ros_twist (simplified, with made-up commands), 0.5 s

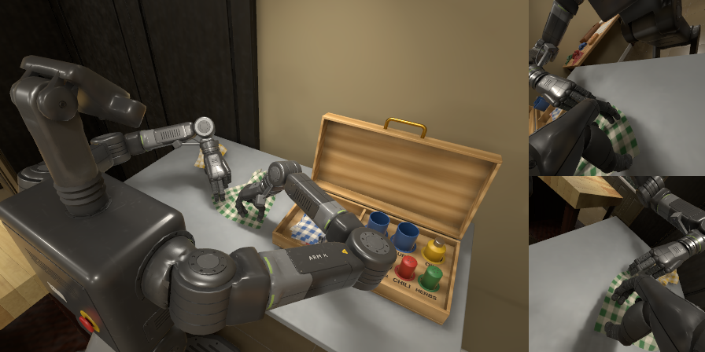R 408 -39 39, 0 0 -100, -5 100 0, 39, tips 15 20 124, 24 74 125, 7 74 125, -10 40 66, -21 39 59. L 438 131 38, 0 0 -100, 56 83 0, 63, tips 15 -8 125, 24 -86 125, 6 -86 125, -10 -40 66, -21 -39 60. Base. Camera -138 -441 724, 66 43 -62, 53 -85 -1

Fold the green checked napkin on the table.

right_twist: {linear: {x: 0.000, y: -0.001, z: -0.012}, angular: {x: 0.00, y: 0.00, z: 0.00}}
right_gripper: {position: 0.039}
right_thumb: {thumb_x: 0.000, thumb_y: 0.000, thumb_z: 0.000}
right_index: {index_x: 0.000, index_y: 0.000, index_z: 0.000}
right_middle: {middle_x: 0.000, middle_y: 0.000, middle_z: 0.000}
right_ring: {ring_x: 0.000, ring_y: 0.000, ring_z: 0.000}
right_little: {little_x: 0.000, little_y: 0.000, little_z: 0.000}
left_twist: {linear: {x: 0.000, y: -0.001, z: -0.012}, angular: {x: 0.00, y: 0.00, z: 0.00}}
left_gripper: {position: 0.041}
left_thumb: {thumb_x: 0.000, thumb_y: -0.021, thumb_z: 0.000}
left_index: {index_x: 0.001, index_y: 0.023, index_z: 0.000}
left_middle: {middle_x: 0.000, middle_y: 0.024, middle_z: 0.000}
left_ring: {ring_x: 0.000, ring_y: 0.000, ring_z: 0.000}
left_little: {little_x: 0.000, little_y: 0.000, little_z: 0.000}
cmd_vel: {linear: {x: 0.000, y: 0.000}, angular: {z: 0.000}}
